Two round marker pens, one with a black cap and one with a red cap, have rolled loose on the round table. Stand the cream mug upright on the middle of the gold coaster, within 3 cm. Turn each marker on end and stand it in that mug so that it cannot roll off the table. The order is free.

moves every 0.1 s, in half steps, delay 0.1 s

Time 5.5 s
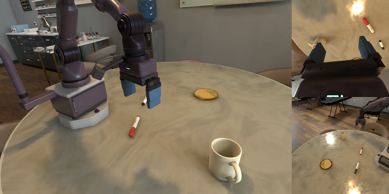C528 R494553356503600500435502576094e446472405

hold
R510506498497496499500
R526514496495488498500
R536518494492478497500
R537518491490472496500
R537518491488468496500
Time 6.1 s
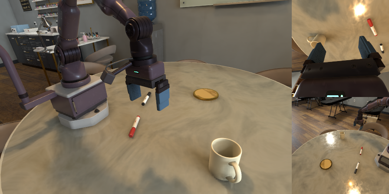C528 R499556355505600496427506568094e448473404

R538518493485466495500
R538518493485466495500
R538518493484468498500
R539518495484468498500
R538516493484466498500
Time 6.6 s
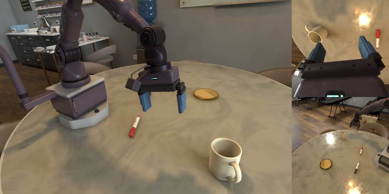C528 R510562353511598484410516540094e453477403

R538516493485466500500
R538516493485468500500
R540518492485468500500
R538518493483468500500
R538516493483468500500
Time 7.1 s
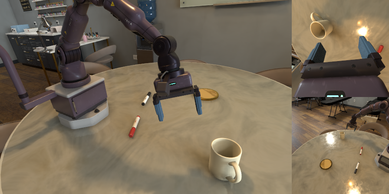C528 R521566351517595475402520507094e459482401

R538518493483468500500
R538518493481470501500
R537518491481470501500
R537518491482468503500
R537518491480470504500
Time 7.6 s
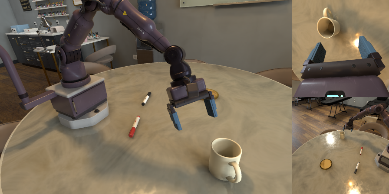C528 R531571349525590465405517474094e464488401

R537520491480470504500
R535522490480470504500
R530522490482472503500
R529520491484476504500
R520518490486480503500
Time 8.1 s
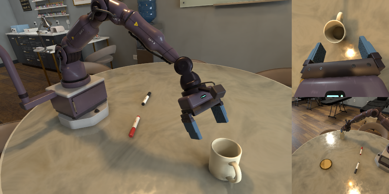C528 R541577346533584457415506447094e470495401

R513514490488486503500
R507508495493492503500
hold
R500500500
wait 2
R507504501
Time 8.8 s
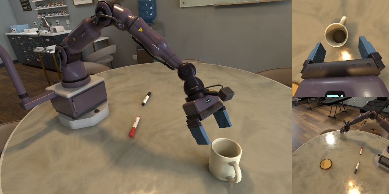C528 R543580345535582454421499439094e473499401

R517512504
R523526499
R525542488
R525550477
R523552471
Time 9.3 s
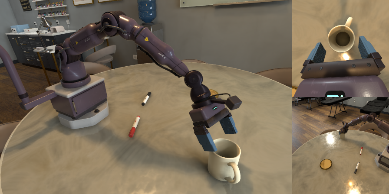C528 R549587343534582454421499439094e476507399

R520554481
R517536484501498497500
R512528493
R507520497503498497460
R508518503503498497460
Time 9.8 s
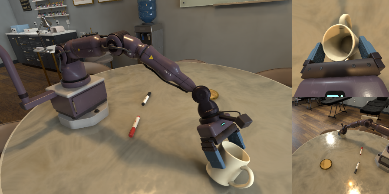C528 R552595337533582453420498439094e478521395

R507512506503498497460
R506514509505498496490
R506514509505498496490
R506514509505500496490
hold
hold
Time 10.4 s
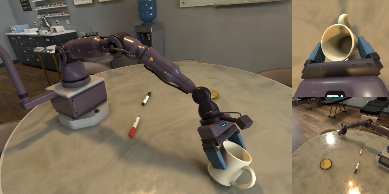C528 R553595337534581453420499439090e478522395

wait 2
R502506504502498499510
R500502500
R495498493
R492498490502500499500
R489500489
